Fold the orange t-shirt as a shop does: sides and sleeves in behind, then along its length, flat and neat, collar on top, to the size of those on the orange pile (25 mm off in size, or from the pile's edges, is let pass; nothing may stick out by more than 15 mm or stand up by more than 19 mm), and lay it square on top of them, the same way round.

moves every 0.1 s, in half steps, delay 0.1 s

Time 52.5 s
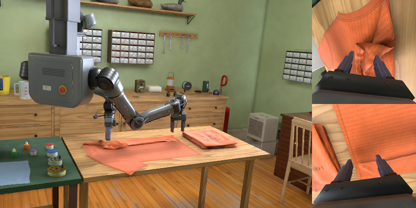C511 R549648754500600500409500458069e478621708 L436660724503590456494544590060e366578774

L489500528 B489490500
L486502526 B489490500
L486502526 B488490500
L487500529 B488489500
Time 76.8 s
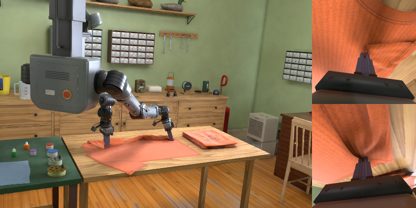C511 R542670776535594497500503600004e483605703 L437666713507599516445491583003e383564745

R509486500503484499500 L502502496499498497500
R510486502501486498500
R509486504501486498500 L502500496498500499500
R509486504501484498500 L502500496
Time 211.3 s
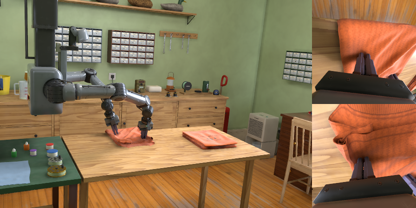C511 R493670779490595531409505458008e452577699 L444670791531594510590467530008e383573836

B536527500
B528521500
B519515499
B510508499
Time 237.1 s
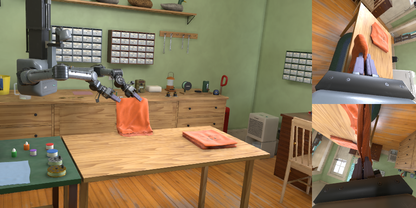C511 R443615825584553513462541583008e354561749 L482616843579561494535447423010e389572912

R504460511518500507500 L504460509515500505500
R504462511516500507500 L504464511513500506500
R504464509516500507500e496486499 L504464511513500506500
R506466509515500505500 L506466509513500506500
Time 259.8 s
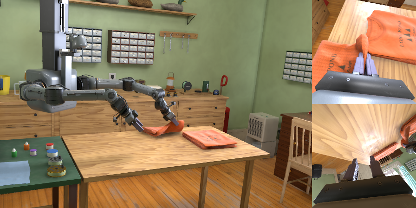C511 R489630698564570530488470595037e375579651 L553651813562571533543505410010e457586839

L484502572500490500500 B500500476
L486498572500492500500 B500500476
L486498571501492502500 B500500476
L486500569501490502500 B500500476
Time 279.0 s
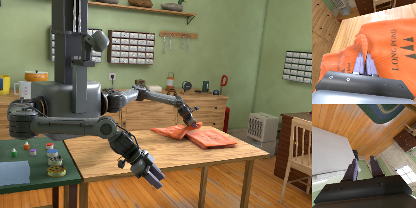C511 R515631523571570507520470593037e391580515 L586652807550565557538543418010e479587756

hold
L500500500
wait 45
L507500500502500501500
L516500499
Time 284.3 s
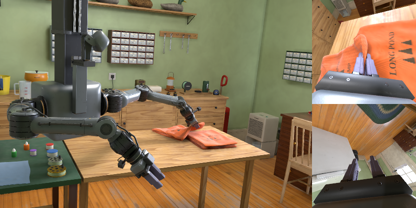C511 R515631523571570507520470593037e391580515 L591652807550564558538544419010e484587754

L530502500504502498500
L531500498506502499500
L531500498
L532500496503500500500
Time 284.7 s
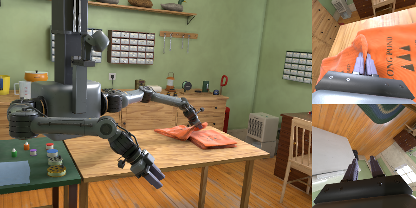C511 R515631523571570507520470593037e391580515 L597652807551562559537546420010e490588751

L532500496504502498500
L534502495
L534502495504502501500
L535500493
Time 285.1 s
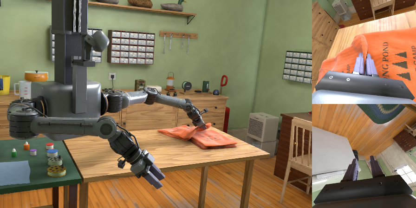C511 R515631523571570507520470593037e391580515 L604653806552561560537548420010e498589746

L533502492503500500500
L531502491504500498500
L530502490506502499500
L530500490
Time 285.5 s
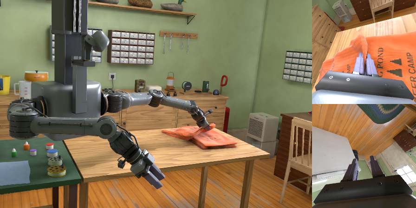C511 R515631523571570507520470593037e391580515 L611653805552559561537549421010e507591738

L527500490503500500500
L526500492503500500500
L523502492503502500500
L523502492504502498500
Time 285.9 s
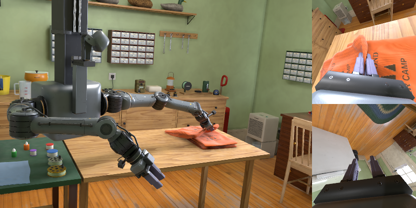C511 R515631523571570507520470593037e391580515 L617653803553558562536551422010e514593729

L519500494
L517500493503500500500
L511500495
hold
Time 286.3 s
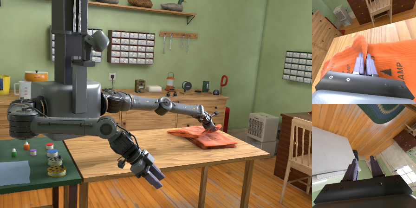C511 R515631523571570507520470593037e391580515 L622653801554556563536552423010e520600720

hold
hold
hold
L501500498
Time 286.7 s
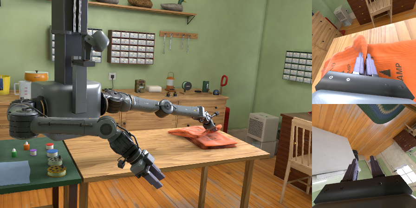C511 R515631523571570508520470593037e391580515 L622654801554556563536552423010e521602718

hold
hold
hold
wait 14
L505500494
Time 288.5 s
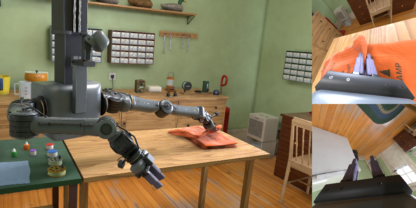C511 R515631523571570507520470593037e391580515 L622654801554556563536552423010e521602718

L508500486
L510500483502502501500
L511500481
L512500479502500501500
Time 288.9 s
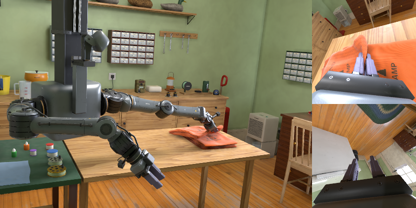C511 R515631523571570507520470593037e391580515 L624654798554556563535553423010e522603716

L515502476
Re500500500 L516502472502500501500e507508483
L514500473504500501500
L513500475
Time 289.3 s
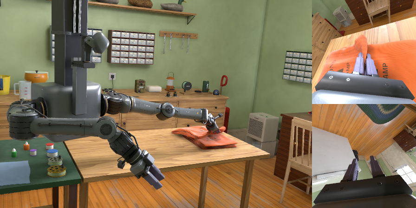C511 R515630523571570507520470593037e391581516 L626654792553556564535554424010e523605713

L514504473
L513500475502500501500
L512502474
L510502475502500501500
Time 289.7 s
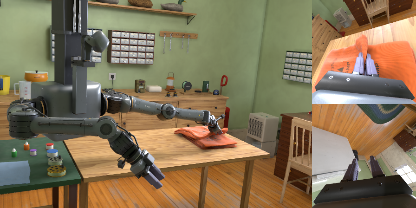C511 R515631523571570507520470593037e391580516 L629654787553555565535555424010e524605709

L511502478e499512487
L509502481502500501500e500504490
L506504482502502501500e505490494
L504502488e504490495
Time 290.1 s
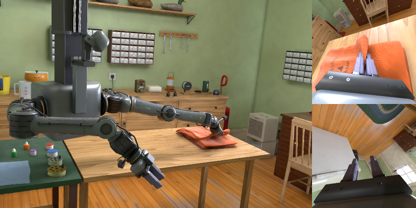C511 R515631523571570507520470593037e391579516 L631655782553555565534556425010e525606707

Le501496498
hold
L500500500
hold
hold
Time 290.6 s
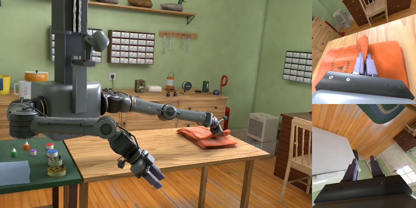C511 R515631523571570507520470593037e391579515 L631655781553555565534556425010e526605706

hold
L500500500500500500510
hold
hold
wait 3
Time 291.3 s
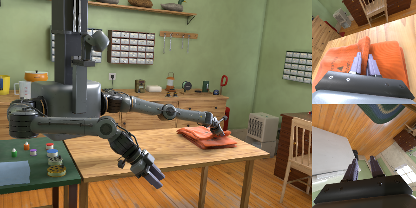C511 R515631523571570507520470593037e391579515 L631655781553555565534556425020e526605706

L500500500500500500508
hold
hold
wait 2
L499500502502498501500
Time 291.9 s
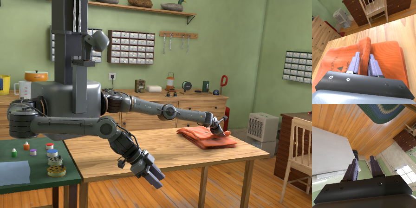C511 R515631523571570507520470593037e391579515 L631655781553555565534556425028e526605706

L496498499e503490500
L489504502502498501500e500468520
L486504499502498504500e495452538
L487496493504498505500e488454541
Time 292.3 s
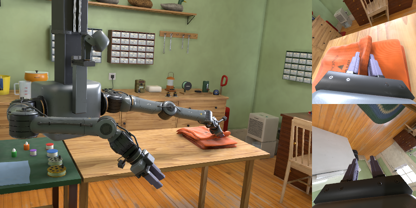C511 R515630522571570507520470593037e391579515 L630656781552554566535557426028e526602708

L487496488502498504500e487470538
L485498487502496504500e487480532
L483500490504498505500e488486523
L481502491504498505500
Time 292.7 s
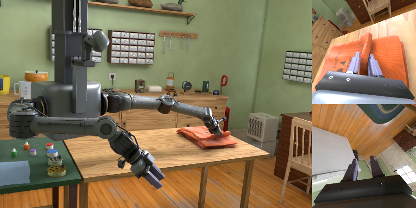C511 R515631523571570507520470593037e391580515 L627655778549554568534561428028e523595716

L483502490502496504500
L484502491502496504500
L484500491504498505500
L484500491
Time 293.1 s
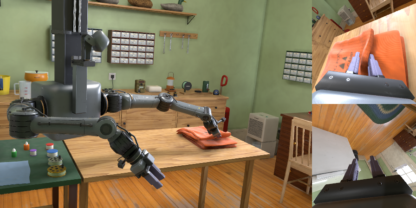C511 R515631523571570507520470593037e391579515 L623655777545554571533563430028e521592720

L485502494502498504500
L486502495502498504500
L490500493502498504500
hold
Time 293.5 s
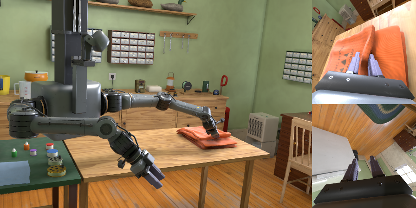C511 R515631523571570507520470593037e391579515 L620655775543554572532566432028e519591723

L500500497
hold
hold
L501502498500500500490
L502506497500500500481
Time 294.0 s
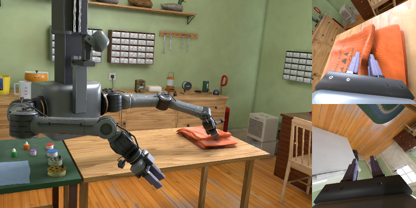C511 R515631523571570507520470593037e391579515 L619656775542554572532566432028e519591723

L504508495
L504508495500500500472
L502506497
L502502497
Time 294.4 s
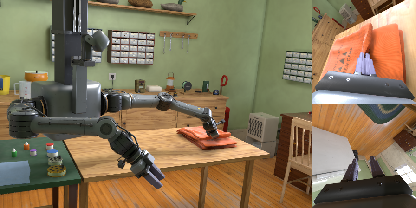C511 R515631523571570507520470593037e391579515 L620657774542554573532566432004e520592721

hold
hold
L500502500
hold
L500500500
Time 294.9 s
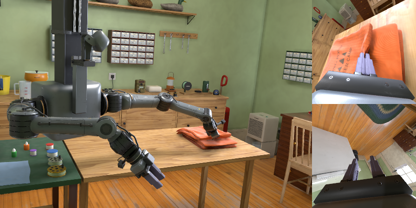C511 R515631523571570507520470593037e391579515 L620657773542554573532566432004e521592720

hold
hold
L504500495
L504500491
L505500486503500500500
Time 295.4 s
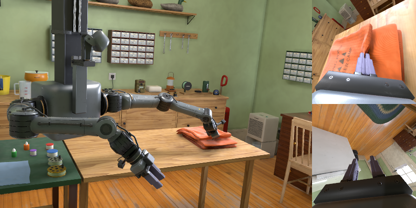C511 R515631523571570507520470593037e391579515 L621657773542554573531566432004e521592720

L506500485504500501500
L507502483503500502500
L509502481503500502500
L509500481504500501500
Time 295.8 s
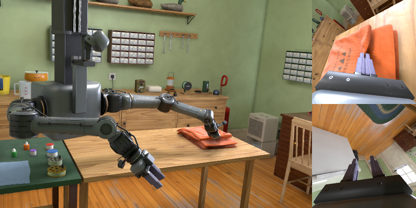C511 R515631523571570507520470593037e391579515 L622658770541553574531568434004e523593717

L509500481504500501500
L509500481503500502500
L509500481503500502500
L511500481504500501500
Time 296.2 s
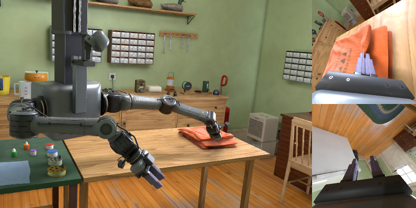C511 R515631523571570507520470593037e391579515 L624658766541551576530571436004e525594711

L510500483504500501500
L509500481503500502500
L507500483503500502500
L507500483504500501500
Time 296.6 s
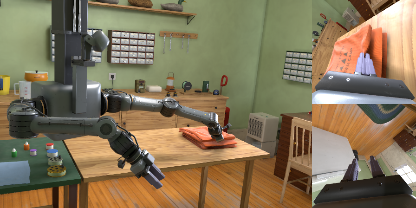C511 R515631523571570507520470593037e391579515 L626658762540549577529573438004e527596705

L506500485
L505500486502500501500
L504500491502500501500
L504500495502500501500
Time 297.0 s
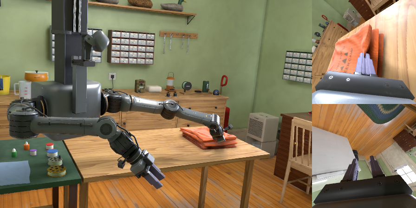C511 R515631523571570507520470593037e391579515 L627658759540548578529574440004e529599700

L501500498
hold
hold
hold
hold
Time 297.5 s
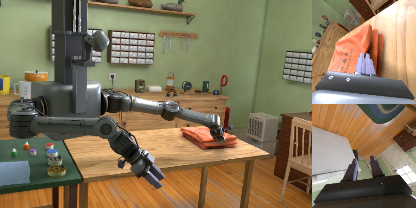C511 R515631523571570507520470593037e391579515 L627658759539548578528575440004e529600698

hold
L503498500
hold
L501500498
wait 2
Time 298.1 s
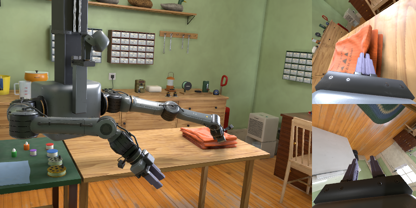C511 R515631523571570507520470593037e391579515 L627658759539548578528575440004e529600697

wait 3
L501500498503500500500
L502502494504502501500
L501504491504502501500
L502502494506502499500
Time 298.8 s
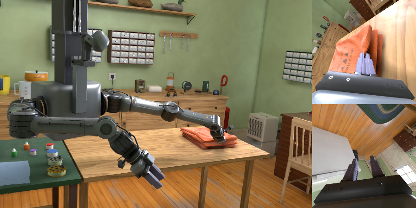C511 R515631523571570507520470593037e391579515 L627658758540547579528576441004e529601697

L503502492507504500500
L503504492507504500500
L501504491507504500500
L501504491507502500500
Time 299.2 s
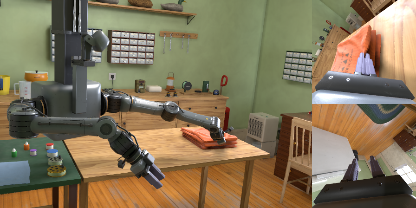C511 R515631523571570507520470593037e391579515 L628658757541543580526579444004e529601697

L503502492504502501500
L503502492504502501500
hold
hold
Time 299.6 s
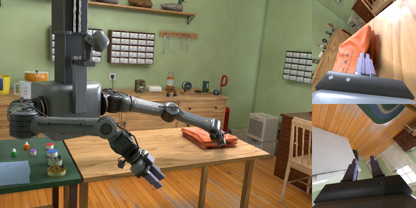C511 R515631523571570507520470593037e391579515 L628659755542539581525581448004e529602696

hold
hold
L499496502499502502510
L498494503499502502522
L498492506
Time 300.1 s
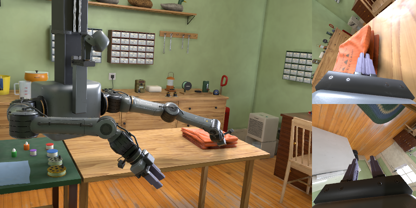C511 R515631522571570507520470593037e391579515 L628659755543540581524581447004e529601697

L496492505
hold
L499498502
hold
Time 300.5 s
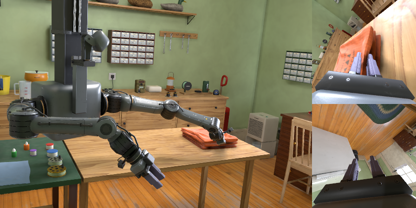C511 R515631523571570507520470593037e391579515 L628657756543540581524581447026e529599700

L500500500
L500500490
L500500480
L499500474
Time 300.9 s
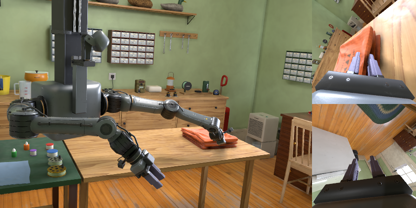C511 R515631523571570507520470593037e391579515 L627657755543540581524581447026e529598700

L498500472
L495498469498500499500
L492494467
L487492466
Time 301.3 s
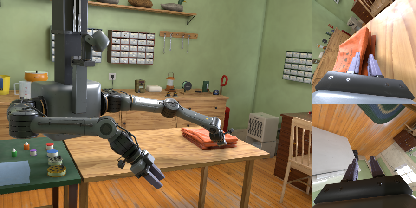C511 R515631522571570507520470593037e391579515 L627657748543540581524581447026e529597699

L485492462498500499500
L484490461496500499500
L483490463
L483490463497500498500
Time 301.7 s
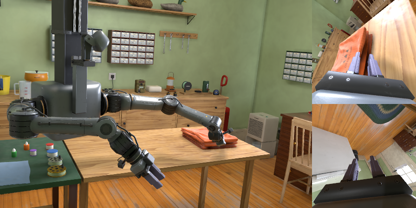C511 R515631523571570507520470593037e391579515 L623655740544541580525580445026e528592703

L483490463497500498500
L483488463496498499500
L484488461496498499500
L485488462495500496500
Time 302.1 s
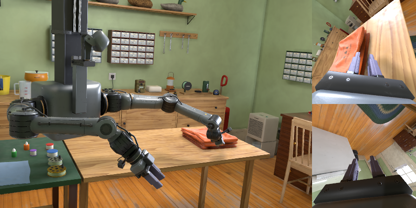C511 R515631523571570507520470593037e391579515 L619652731544543579526578443026e528590705

L484490464495500496500e501488498
L483492468494500498500
L486490468494500498500
L488492472496498499500
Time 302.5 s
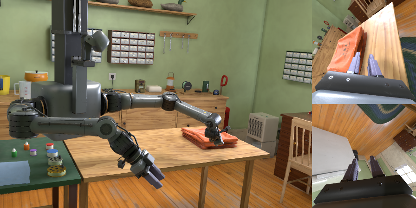C511 R515631523571570507520470593037e391580515 L616650723546546576527575439026e528588705

L490494473496498499500
L492494474497500498500e503486490
L492494480497500498500e504480488
L494496491e500484493
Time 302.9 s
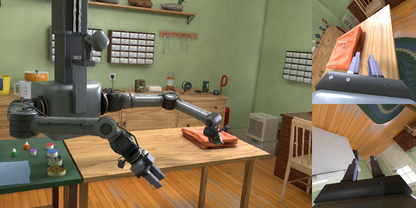C511 R515630523571570507520470593037e391579515 L614648717546547575529572437026e528586704

hold
hold
hold
hold
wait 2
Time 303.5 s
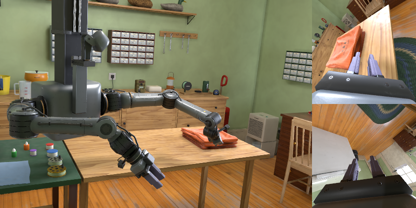C511 R515631523571570507520470593037e391579515 L613648717546548575529572437026e528584703

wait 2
L503498510496500499500
L506496519492500497496
L507494527491500496500
L508492530489500495494
